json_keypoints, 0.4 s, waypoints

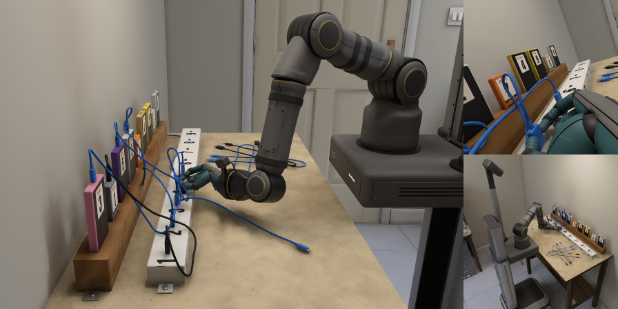R 559 90 864, 94 -2 -33, 1 -99 11, 4, tips 18 27 91, 15 51 92, 6 38 53. Base. Camera 472 986 1243, -3 -94 -33, -100 3 1
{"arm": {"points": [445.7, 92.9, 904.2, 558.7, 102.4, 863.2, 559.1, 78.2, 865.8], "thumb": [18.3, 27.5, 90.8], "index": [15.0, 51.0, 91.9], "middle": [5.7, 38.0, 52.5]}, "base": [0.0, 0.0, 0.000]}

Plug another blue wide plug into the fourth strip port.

{"arm": {"points": [445.8, 93.2, 896.4, 558.7, 100.6, 855.2, 559.0, 80.7, 857.3], "thumb": [17.7, 49.7, 76.6], "index": [20.0, 29.7, 76.8], "middle": [5.7, 38.0, 52.4]}, "base": [0.1, 0.4, 0.000]}
